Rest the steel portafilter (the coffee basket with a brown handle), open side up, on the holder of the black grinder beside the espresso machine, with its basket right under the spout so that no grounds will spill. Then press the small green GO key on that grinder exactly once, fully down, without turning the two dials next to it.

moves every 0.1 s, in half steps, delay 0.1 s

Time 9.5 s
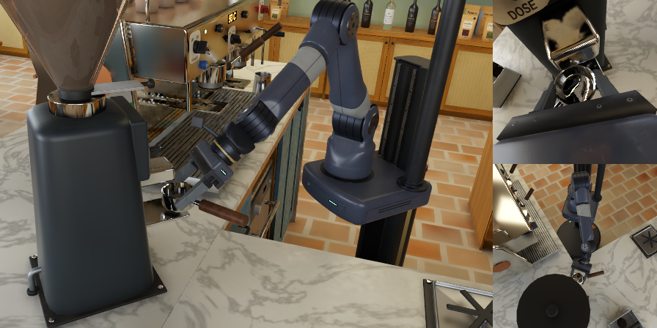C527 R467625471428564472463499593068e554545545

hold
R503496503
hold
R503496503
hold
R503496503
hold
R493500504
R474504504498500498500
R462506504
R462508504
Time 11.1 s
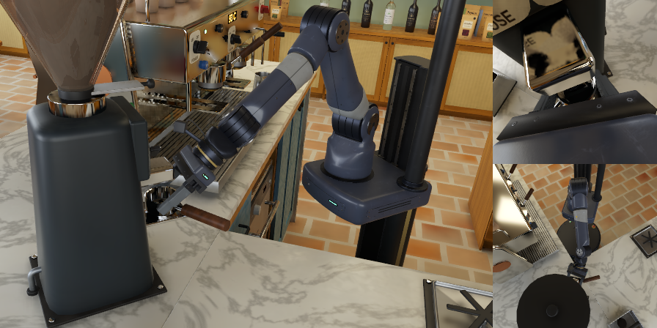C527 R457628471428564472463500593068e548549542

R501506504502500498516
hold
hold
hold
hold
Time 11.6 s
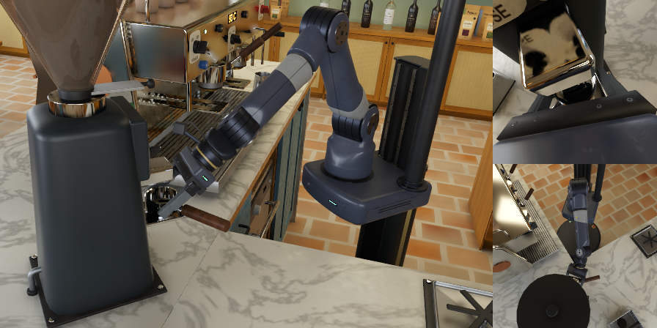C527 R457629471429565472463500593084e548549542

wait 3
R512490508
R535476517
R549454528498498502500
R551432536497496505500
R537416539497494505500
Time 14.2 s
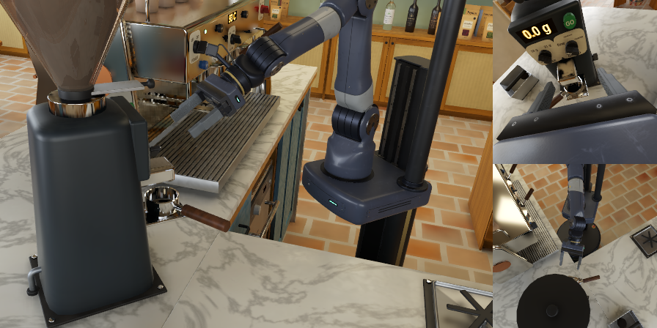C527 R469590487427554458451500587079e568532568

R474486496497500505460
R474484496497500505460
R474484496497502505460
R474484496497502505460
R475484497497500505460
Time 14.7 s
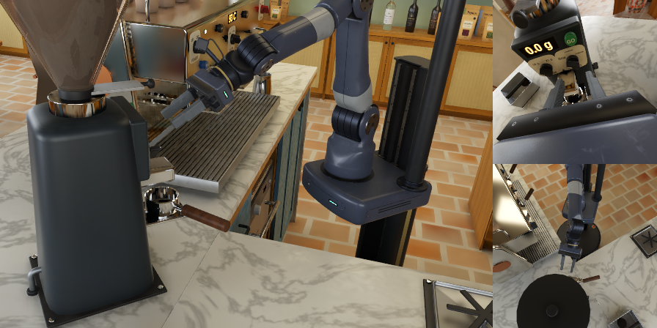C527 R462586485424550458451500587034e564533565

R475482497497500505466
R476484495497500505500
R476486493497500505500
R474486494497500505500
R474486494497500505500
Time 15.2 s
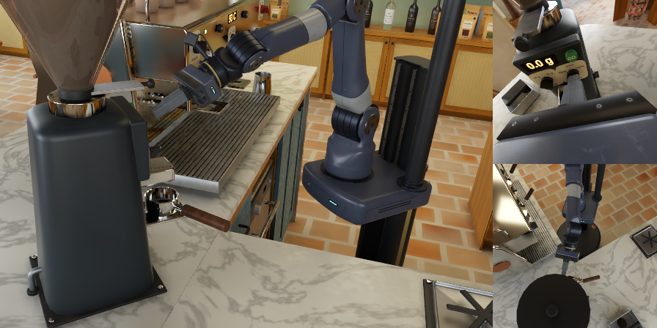C527 R455582483422545456451500587000e561535563

R474492494
R474494492
R475498489
R477498487
R479498488
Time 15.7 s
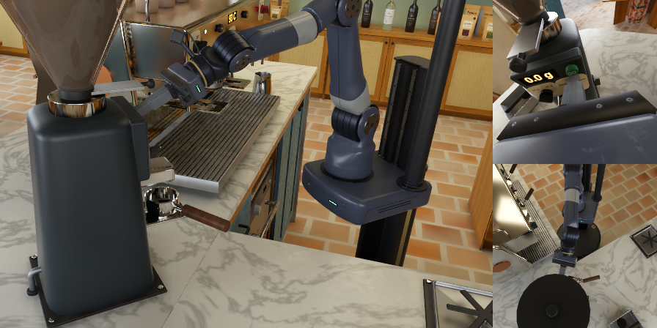C527 R447581480422545456451500587000e555538559

R482498492
R484498491
R486498493
R498498500
R512498508
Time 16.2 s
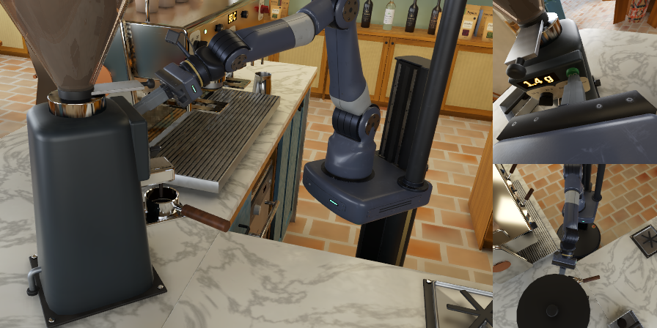C527 R447581480422545456451500587000e555538559

R529498518
R536498523
R526498517
hold
hold
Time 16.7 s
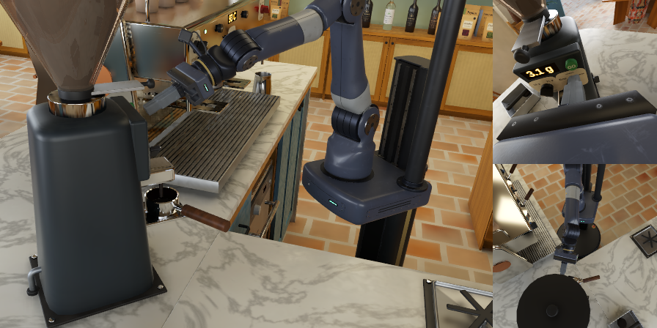C527 R453581483422544456451500587000e560536562

hold
R525504511502500498540
R554512521505500493540
R576516528506500488540
R582520529508500488540
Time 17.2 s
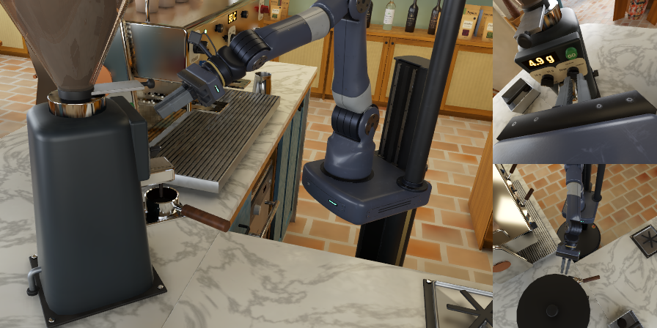C527 R465585486425550458451500587025e566533567

R584522528508500488540
R576520528508500488540
R561518523506500488540
R545512517504500491540
R523506509503500495540
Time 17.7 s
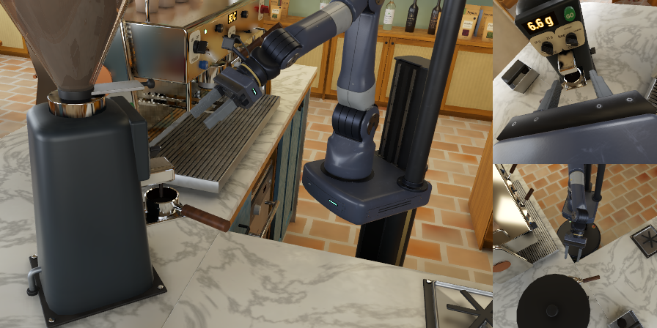C527 R481589491429558460451500587066e576530574

R507502505502500500540
R500500500500500500535
hold
hold
R500500502
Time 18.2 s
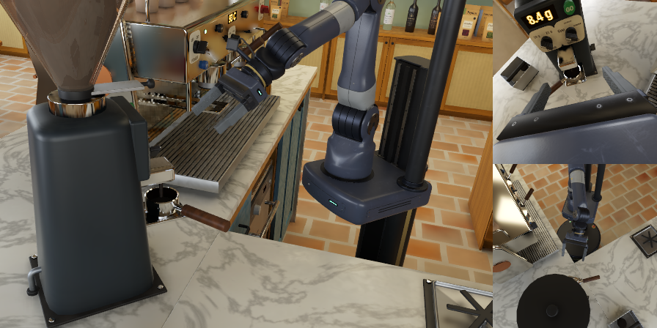C527 R481589492429559461451500587110e576530575

hold
hold
hold
hold
hold
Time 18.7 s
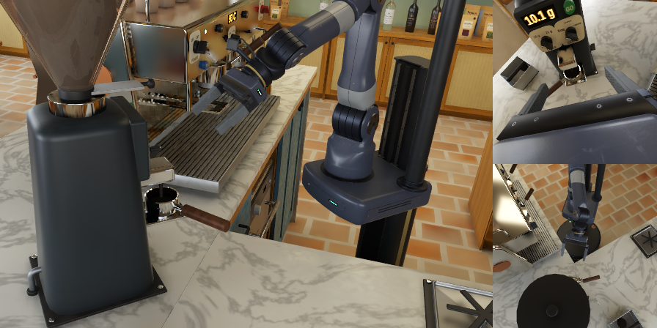C527 R481589492429559461451500587110e576530575

hold
hold
hold
hold
hold
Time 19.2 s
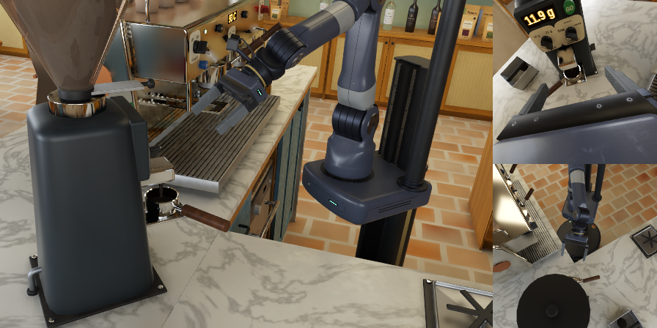C527 R481589492429559461451500587110e576530575

hold
hold
hold
hold
hold
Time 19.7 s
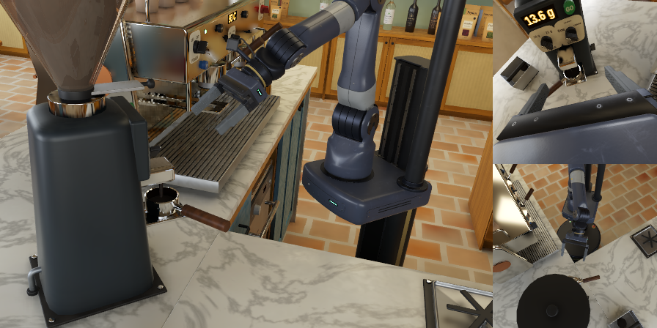C527 R481589492429559461451500587110e576530575

hold
hold
hold
hold
hold
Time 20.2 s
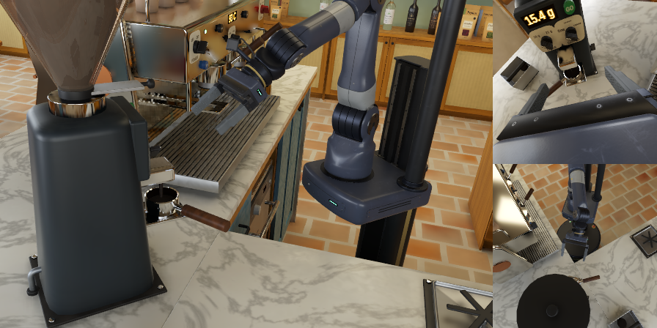C527 R481589492429559461451500587110e576530575

hold
hold
hold
hold
hold
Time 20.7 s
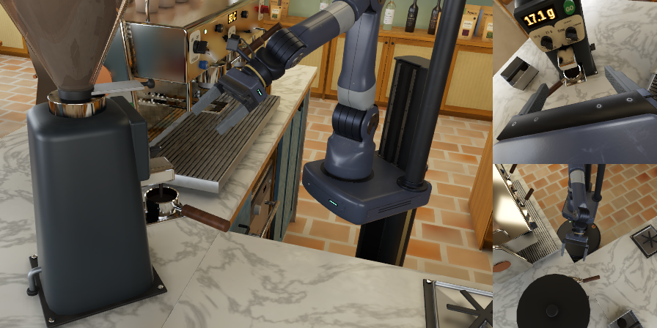C527 R481589492429559461451500587110e576530575

hold
hold
hold
hold
hold
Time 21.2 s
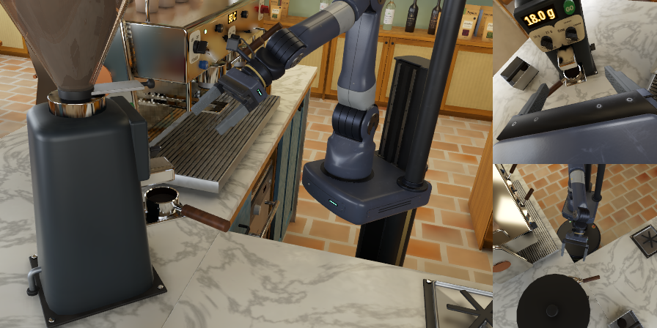C527 R481589492429559461451500587110e576530575

hold
hold
hold
hold
hold
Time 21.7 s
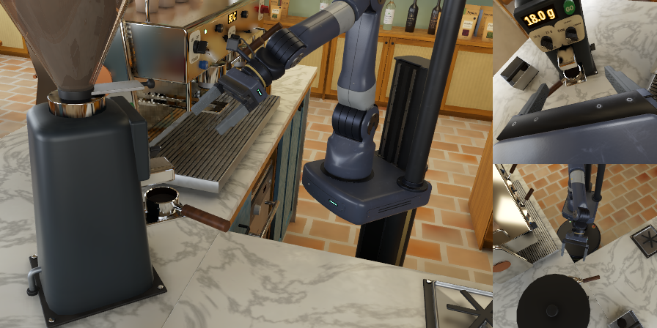C527 R481589492429559461451500587110e576530575

done
